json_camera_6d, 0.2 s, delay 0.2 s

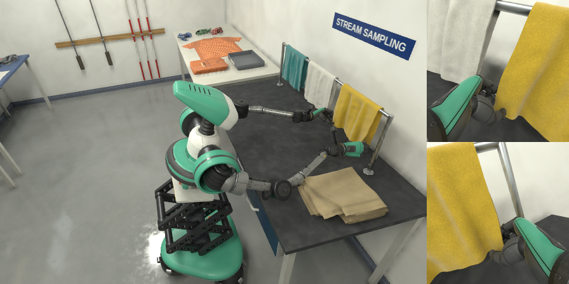R 751 8 1364, 57 -12 81, 82 4 -57, 23, tips 15 26 124, 21 64 126, 4 65 126, -13 66 122, -28 69 109. L 702 -130 1534, 85 53 -3, -49 75 -45, 27, tips 15 -25 124, 21 -68 125, 4 -67 125, -12 -67 122, -28 -69 109. Base. Camera 1830, -7 -78 -62
{"right": {"position": [0.751, 0.008, 1.364], "rotation": [-0.033, -0.992, -0.120, 0.821, 0.042, -0.569], "gripper": 0.023, "thumb": [0.015, 0.026, 0.124], "index": [0.021, 0.064, 0.126], "middle": [0.004, 0.065, 0.126], "ring": [-0.013, 0.066, 0.122], "little": [-0.028, 0.069, 0.109]}, "left": {"position": [0.702, -0.130, 1.534], "rotation": [0.212, -0.397, -0.893, -0.486, 0.750, -0.449], "gripper": 0.027, "thumb": [0.015, -0.025, 0.124], "index": [0.021, -0.068, 0.125], "middle": [0.004, -0.067, 0.125], "ring": [-0.012, -0.067, 0.122], "little": [-0.028, -0.069, 0.109]}, "base": [0.000, 0.000, 0.000]}

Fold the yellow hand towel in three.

{"right": {"position": [0.752, 0.008, 1.364], "rotation": [-0.032, -0.992, -0.120, 0.821, 0.042, -0.569], "gripper": 0.007, "thumb": [0.015, 0.033, 0.124], "index": [0.021, 0.053, 0.125], "middle": [0.004, 0.055, 0.125], "ring": [-0.013, 0.056, 0.122], "little": [-0.027, 0.059, 0.109]}, "left": {"position": [0.702, -0.130, 1.534], "rotation": [0.210, -0.398, -0.893, -0.487, 0.750, -0.449], "gripper": 0.016, "thumb": [0.015, -0.030, 0.124], "index": [0.021, -0.061, 0.125], "middle": [0.004, -0.059, 0.125], "ring": [-0.012, -0.059, 0.122], "little": [-0.027, -0.060, 0.109]}, "base": [0.000, 0.000, 0.000]}
